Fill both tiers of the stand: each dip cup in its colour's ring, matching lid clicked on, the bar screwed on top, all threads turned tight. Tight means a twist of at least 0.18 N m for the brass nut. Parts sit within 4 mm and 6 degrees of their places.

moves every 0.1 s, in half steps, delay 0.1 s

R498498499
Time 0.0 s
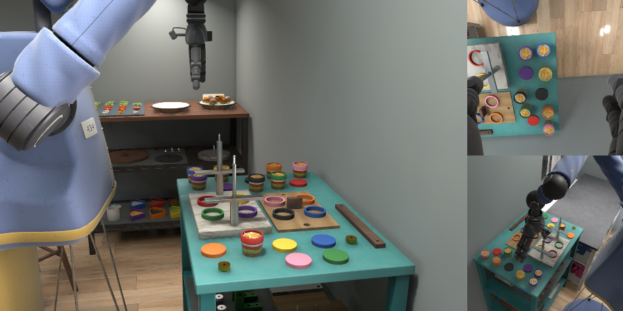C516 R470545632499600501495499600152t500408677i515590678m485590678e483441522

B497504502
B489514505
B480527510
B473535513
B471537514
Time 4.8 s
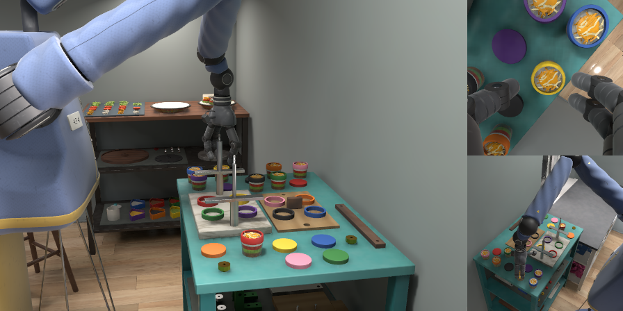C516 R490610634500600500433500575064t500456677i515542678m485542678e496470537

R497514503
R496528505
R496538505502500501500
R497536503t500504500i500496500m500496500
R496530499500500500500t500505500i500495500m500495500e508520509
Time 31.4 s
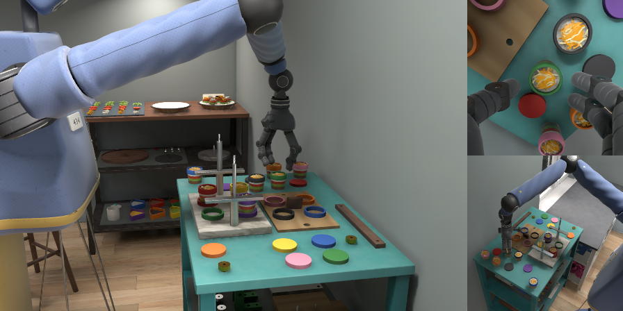C516 R536610617500600500430500571064t500456676i515542678m485542678e510491515

R499528502
R497536501
R497538501t500504500i500496500m500495500
R497530501t500505500i500495500
R497520501t500505500i500495500m500495500
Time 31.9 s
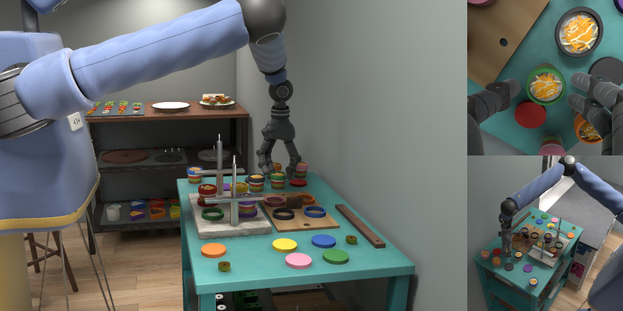C516 R537619617500600500430500571058t500459676i515540678m485539678e512496516

Rt500505500i500495500m500494500
R497502501t500505500i500495500m500494500
Rt500505500i500495500m500494500
Rt500500501i500494500m500494500
Rt500501500i500499500m500499500
Rt500504499i500498499m500497499
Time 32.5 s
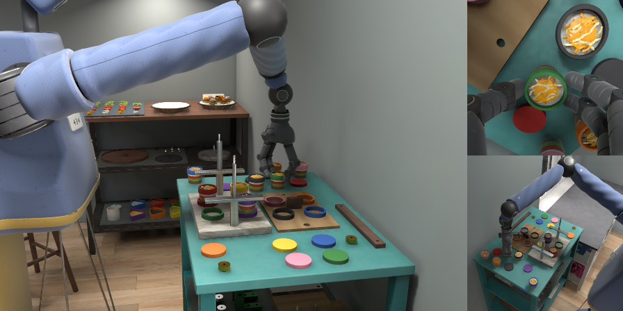C516 R536620617500600501430500571047t500463677i515533679m485532679e513497516

R498496499t500509498i500496499m500495499
R497480501t500511497i500494498m500493498
R496460499e493476496
R491434490500498500500i500492499m500491498e486458485
R481414481500494500500e482448471
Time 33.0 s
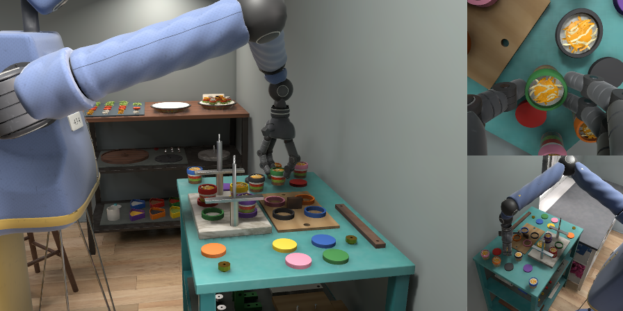C516 R536613616500600501429500571044t500466676i515533678m485532678e511492514

R474404470500492500500e479444461
R472402463500490500500i500493498e477440456
R468404457499488502500
R463408454499486502500e469438449
R456422443497486501500e454420448
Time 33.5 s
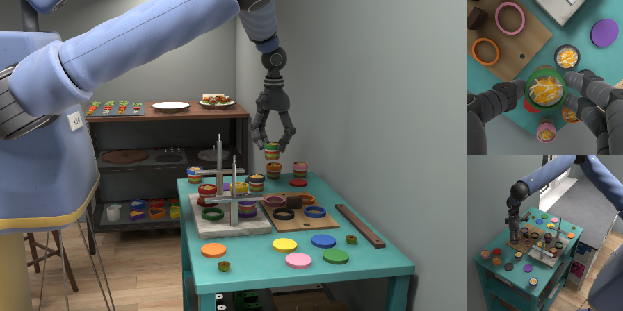C516 R528588605500600501422499563044t500466676i515532678m485532678e504475500

R450434435497486501500e453426440
R444454424497486501500e465454423
R439474418499486502500e477478414
R439496414499484502500e482492411
R440512416499484502500e486504417
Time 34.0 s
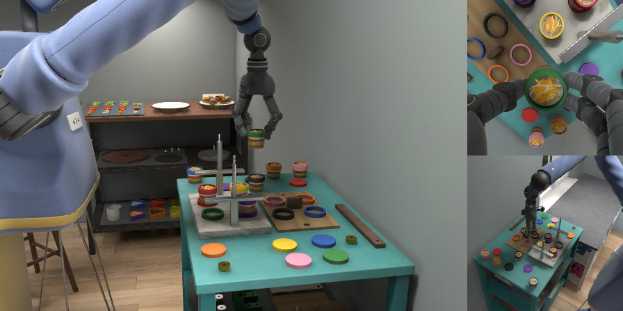C516 R514578584501600501415500552044t500466676i515532678m485532678e494462479

R439528418497486501500e489512420
R440538421497486501500e492518423
R444548424499486502500e495526428
R446554429499486502500
R448560429499486502500
